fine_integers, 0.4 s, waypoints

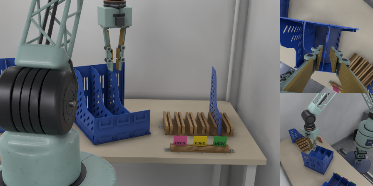R 386 -731 263, 0 -1 -100, -48 -88 0, 24. Base. Camera -585 537 693, 52 -79 -33, -83 -56 3
38628,-73070,26321,30406,-7716,39,2401,0,0,0

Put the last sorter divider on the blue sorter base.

34713,-75907,32432,30262,-8491,77,2400,7,-6,0
